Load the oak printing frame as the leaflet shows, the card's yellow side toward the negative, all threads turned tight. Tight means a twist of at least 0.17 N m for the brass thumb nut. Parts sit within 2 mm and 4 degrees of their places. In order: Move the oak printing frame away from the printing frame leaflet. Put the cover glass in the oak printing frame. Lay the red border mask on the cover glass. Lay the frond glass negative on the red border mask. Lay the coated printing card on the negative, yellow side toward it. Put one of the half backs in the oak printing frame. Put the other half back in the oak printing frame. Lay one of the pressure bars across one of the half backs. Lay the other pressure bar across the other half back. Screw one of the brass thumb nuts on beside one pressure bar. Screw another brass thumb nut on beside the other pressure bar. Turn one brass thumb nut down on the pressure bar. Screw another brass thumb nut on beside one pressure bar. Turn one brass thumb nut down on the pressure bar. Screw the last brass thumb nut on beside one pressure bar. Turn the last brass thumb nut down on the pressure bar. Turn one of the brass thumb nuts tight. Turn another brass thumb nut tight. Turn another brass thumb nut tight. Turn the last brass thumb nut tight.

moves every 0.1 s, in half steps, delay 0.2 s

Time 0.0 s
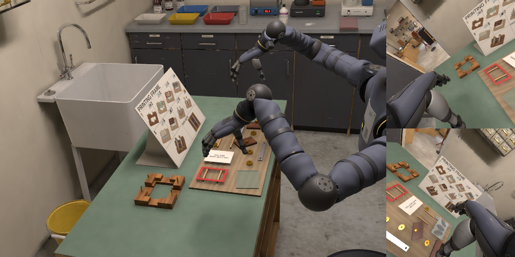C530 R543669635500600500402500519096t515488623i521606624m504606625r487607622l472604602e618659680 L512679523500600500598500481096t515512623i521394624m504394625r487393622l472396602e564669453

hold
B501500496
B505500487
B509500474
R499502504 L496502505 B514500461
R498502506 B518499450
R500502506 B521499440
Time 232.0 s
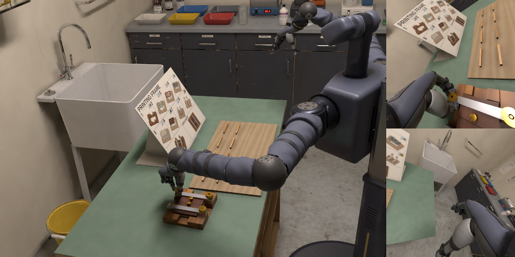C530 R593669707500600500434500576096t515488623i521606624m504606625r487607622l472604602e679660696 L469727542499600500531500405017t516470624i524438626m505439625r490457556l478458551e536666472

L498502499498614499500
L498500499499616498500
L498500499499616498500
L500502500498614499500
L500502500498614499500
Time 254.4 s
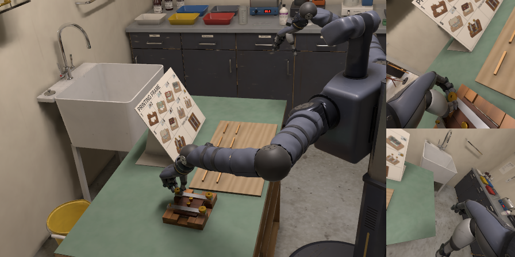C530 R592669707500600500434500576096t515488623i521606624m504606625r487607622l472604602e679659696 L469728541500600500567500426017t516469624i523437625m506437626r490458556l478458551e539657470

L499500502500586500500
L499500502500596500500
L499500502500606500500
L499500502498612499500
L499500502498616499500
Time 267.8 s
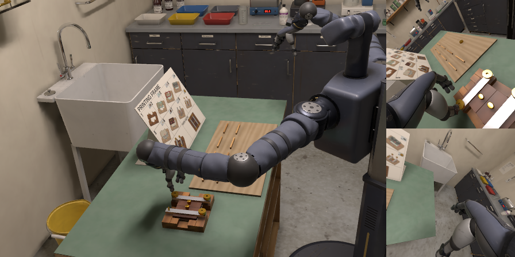C530 R592669707500600500434500576096t515488623i521606624m504606625r487607622l472604602e679659696 L468721540500600500461500408036t515479625i523428625m506428625r490460566l479461559e521670484

L501498496499402502500e569514455
L501500496499404502500
L499500498501408502500
L499500498501414502500
L500498500501418502500e520490489
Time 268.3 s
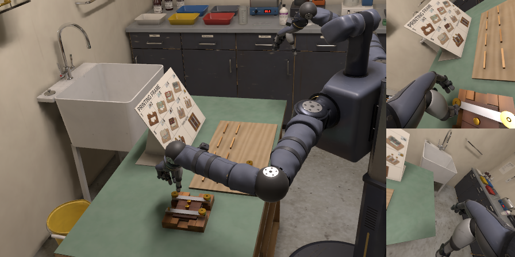C530 R592669707500600500435500576096t515488623i521606624m504606625r487607622l472604602e679658696 L467721539501600499550499413036t515479625i523428625m506428625r490460566l479461559e538673470

R500500500 L500500500500418500500e505506497
R500500500 L499500498500414500500
L497498497500408500500
L497502497500402500500e451498528
L497500497500400500500
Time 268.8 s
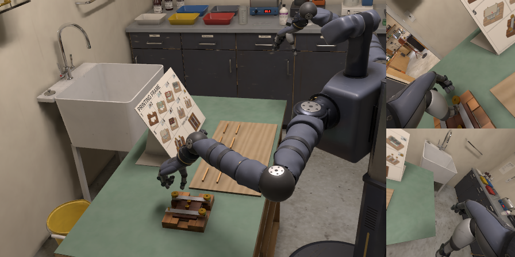C530 R592669707500600500434500576096t515488623i521606624m504606625r487607622l472604602e679659696 L467721538500600500597500475036t515479625i523428625m506428625r490460566l479461559e542672468

L497500497498398499500
L499502498498402499500
L499500498498410499500
L499500498499428498500
L501502498499450498500
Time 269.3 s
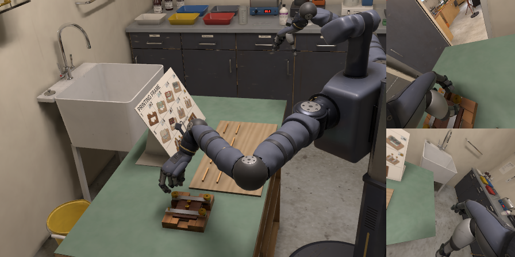C530 R592669707500600500434500576096t515488623i521606624m504606625r487607622l472604602e679659696 L466721537499600501579500561036t515479625i523428625m506428625r490460566l479461559e526670479

L502504499499470498500
L500504500499486498500
L500504500499494498500
hold
L500500500500500500500
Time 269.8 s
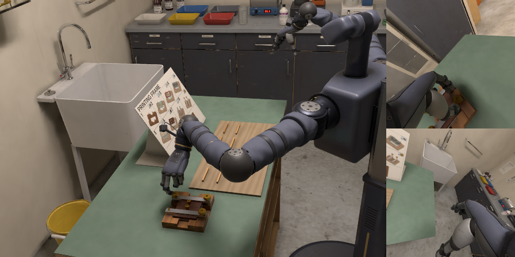C530 R592669707500600500434500576096t515488623i521606624m504606625r487607622l472604602e679659696 L466721537500600500554500584036t515479625i523428625m506428625r490460566l479461559e518668487

hold
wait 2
L502514499
L502528499
L501530498
L500524500
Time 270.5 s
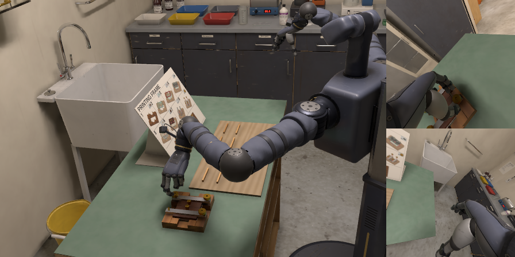C530 R592669707500600500434500576096t515488623i521606624m504606625r487607622l472604602e679659696 L466723537500600500554500584036t515479625i523428625m506428625r490460566l479461559e517668487

L500514500
hold
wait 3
Lt500494499i500504500m500505500
Lt500494499
Lt500495500m500505500
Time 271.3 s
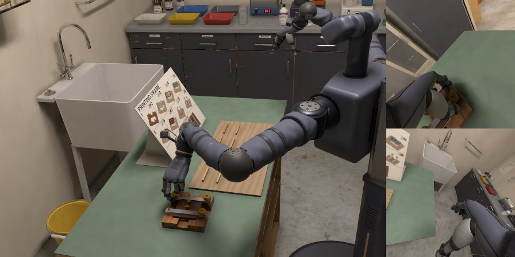C530 R592669707500600500434500576096t515488623i521606624m504606625r487607622l472604602e679659696 L466728537500600500554500584036t515479625i523428625m506428625r490460566l479461559e517668488

Lt500497500i500504500m500505500
Lt500498500m500505500
Lt500497500i500504500m500505500
Lt500497500i500504500m499500500
Lt500501500
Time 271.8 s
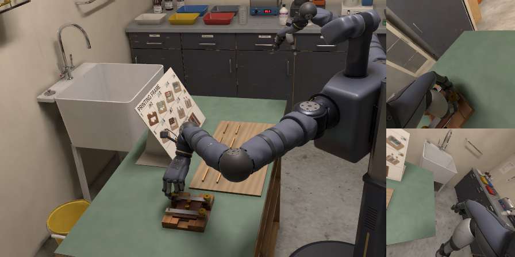C530 R592669707500600500434500576096t515488623i521606624m504606625r487607622l472604602e679659696 L466728537500600500554500584022t515472624i523434625m506436625r490460566l479461559e517668488

Lt500498499i500499500m500503499
Lt501491498i499502499m500506498r500500498l500500499
Lr500500497l501500497
Lt500493499m500503499r500500497
L500500500500526500500t501493498i500503499m500504498r500500497l501500497
L500500500500570500500t501491498i500504499m500505498r500500497e549506451
L500500500502602501500t501490497i500504499m500506498r500500497l500500498
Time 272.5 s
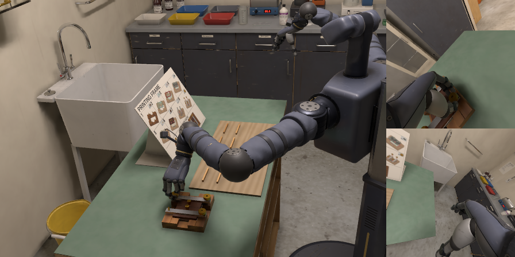C530 R592669707500600500434500576096t515488623i521606624m504606625r487607622l472604602e679659696 L466728537500600500554500584019t515471624i523436625m506437625r490460563l479461557e517668488

L500498500502614501500t500489497i499504499r500500497l500500498e586508431
L500498500500612500500i499505499m500506498l500499498
L501500502500604500500t499487496i499506498r500499498l500499498
L502500501502596501500m500507497r500499498l500499498
L500498500502586501500t499487496
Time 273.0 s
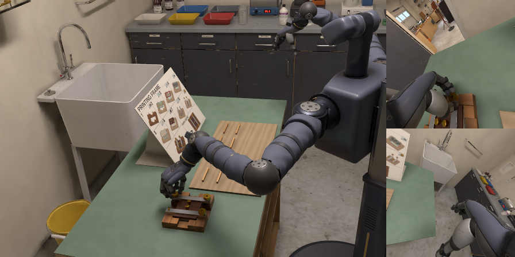C530 R592669707500600500434500576096t515488623i521606624m504606625r487607622l472604602e679659696 L466728537501600500599499513018t517470624i523437625m506438625r490460559l479461553e534670473

L500498500502578501500r500499499l500499499e520496489
L500498500502574501500
L500498500502574501500
L500498500502574501500r499499499l500499499e485518508
L500498500500576500500
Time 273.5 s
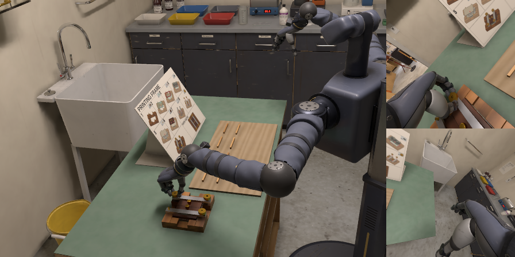C530 R592669707500600500435500576096t515488623i521606624m504606625r487607622l472604602e679659696 L466728537501600499579499438017t516469624i523437625m506438625r490459557l478459551e543668468

L500500500500584500500
L500500500500594500500
L500498500500604500500
L500498500500612500500
L500500500500616500500t498487496r500499500
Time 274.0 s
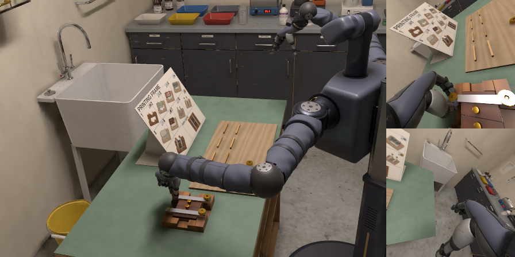C530 R592669707500600500434500576096t515488623i521606624m504606625r487607622l472604602e679659696 L466728537500600500515500401017t516469624i523436625m506438625r490458556l478458551e534671473

L500498500500616500500
L502498501498614499500
L502500501498614499500
L500500500498616499500
Re498500499 L501498498498616501500e465488557
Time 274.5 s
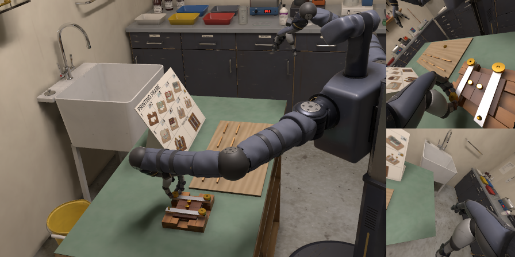C530 R592669707500600500434500576096t515488623i521606624m504606625r487607622l472604602e679659696 L466728537500600501421500439017t516469624i523437625m506438625r490457556l478458550e514668492

L501498498498586501500
L501498498498540499500
hold
hold
Lt498488496
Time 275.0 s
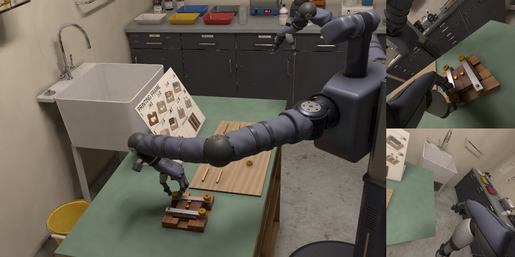C530 R592669707500600500434500576096t515488623i521606624m504606625r487607622l472604602e679659696 L466728537500600501401500516017t516469624i523437625m506438625r490457556l478458550e506666504

Lt499494499i500503500m500504499
Lt501500500i500499500m500499500
Lt500501500i500498500m500498500
Lt500502500i500497500m500497500
Lt500503500i500496500m500496500
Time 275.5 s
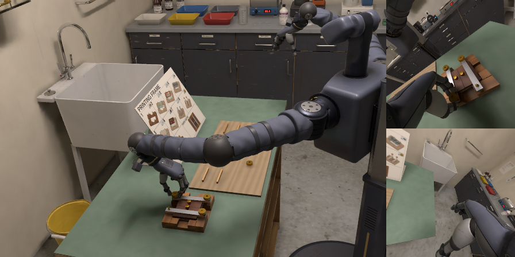C530 R592669707500600500434500576096t515488623i521606624m504606625r487607622l472604602e679659696 L466728537501600500401501516019t516471624i524436625m506437625r490457556l478458550e506666505

Lt500506500i500495500m500493500r500501502l500501502
Li500496500r500501504l500501503
Lt499503500i500497500l501502506
Lr500501506l501501503
hold
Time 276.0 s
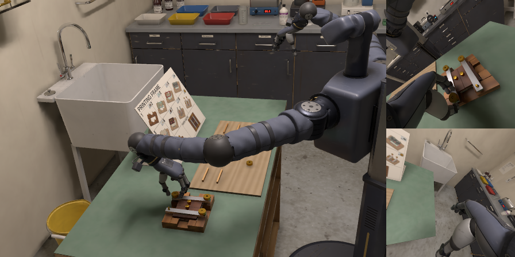C530 R592669707500600500434500576096t515488623i521606624m504606625r487607622l472604602e679659696 L466728537500600500401500516032t516477624i524430625m506430625r490458558l478459552e506666504

L505488504500498500500t500501500r500501505l500500502
L510472509499494502500r500500502
L531468523500484500500r500500502
L560476544500470500500l500500502
L587488562500456500500
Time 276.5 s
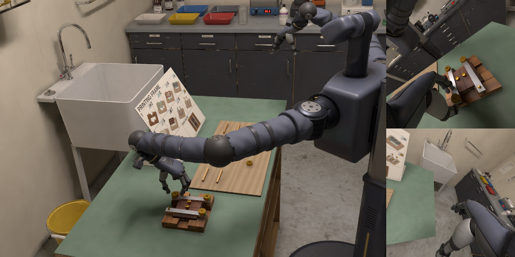C530 R592669707500600500434500576096t515488623i521606624m504606625r487607622l472604602e679659696 L467725538500600500401500514035t515478624i524429625m506429625r490460565l478460557e507666503

L606496575500446500500
L618500583502440499500l501501501
L619500585502438499500
L619500585502436499500e536512460
L619500587502436499500e530512469
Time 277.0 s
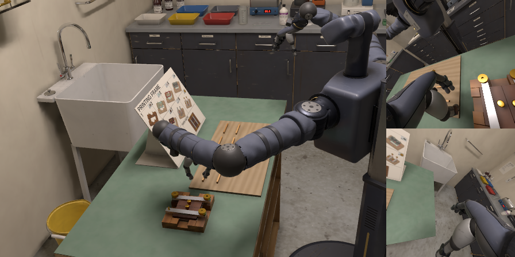C530 R592669707500600500434500576096t515488623i521606624m504606625r487607622l472604602e679659696 L491722555499600499404499473035t515478624i524429625m506429625r490459566l478460559e514668492

L619498585502438499500e522510479
L617498585502440499500e511502491
L607502578504444499500e497498503
L589506567504454499500e486496515
L564516545502468499500
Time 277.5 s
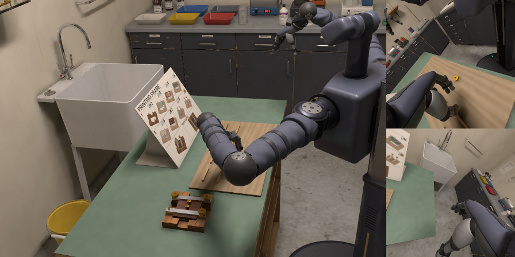C530 R592669707500600500434500576096t515488623i521606624m504606625r487607622l472604602e679659696 L522722577499600498434498425035t515478624i524429625m506429625r490460566l479461560e520670485

L535528524502482499500
L514530510502492499500
L503520503
L502510501
hold
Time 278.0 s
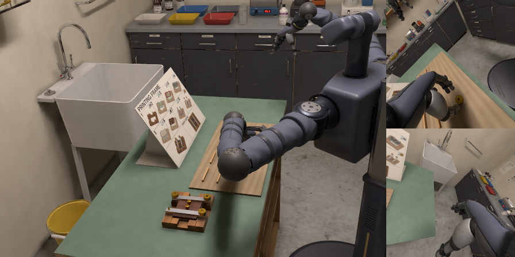C530 R592669707500600500434500576096t515488623i521606624m504606625r487607622l472604602e679659696 L537727588500600499456499410035t515478624i524429625m506429625r490460566l479461560e516669489

L500500500
hold
hold
L500502500
L500514500
L499528502
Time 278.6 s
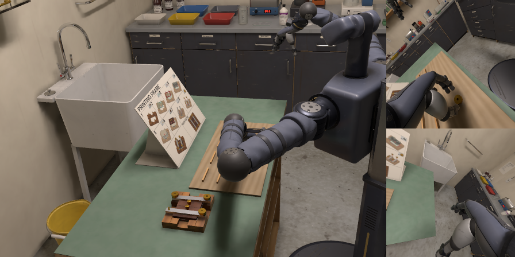C530 R592669707500600500434500576096t515488623i521606624m504606625r487607622l472604602e679659696 L537728588500600500456500410035t515478624i524429625m506429625r490460566l479461560e516669489

L498530499
L498526499
L500520500
L502514501
hold
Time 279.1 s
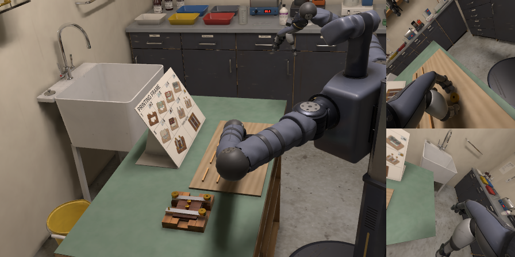C530 R592669707500600500434500576096t515488623i521606624m504606625r487607622l472604602e679659696 L537735588500600500456500410035t515478624i524429625m506429625r490460566l479461560e515669490

L500502500
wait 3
Lt500495500i500504500m500505500
hold
Lm500505500
Lt500496500i500503500m500505500
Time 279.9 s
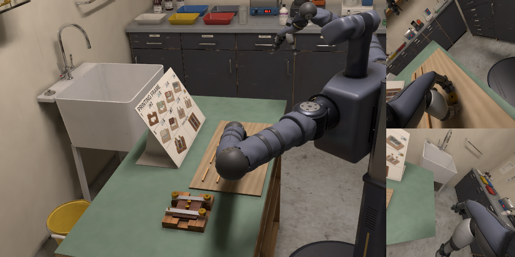C530 R592669707500600500434500576096t515488623i521606624m504606625r487607622l472604602e679659696 L537736588500600500456500410033t515477624i524430625m506430625r490460566l479461560e515670491

Li500503500m500505500
Lt500496500i500503500m500505500
Lt500496500i500503500m500501499
Lt500501500i500504500m500500499
Lt500499500i500499501m500501500
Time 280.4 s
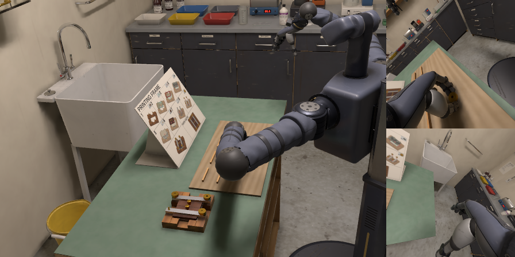C530 R592669707500600500434500576096t515488623i521606624m504606625r487607622l472604602e679659696 L537736588500600500456500410021t515472624i524435625m506437626r490460566l479461560e515669491

Lt500494498i500501499m500504499r500500499l500500499
Lt501488497i499503499m500506498r500500497l500500497
Lt500491498i499503499m500504498l501500497
Lt500491498m500505498r500500497l501499497
Li499504499m500506498r500500497l501499497
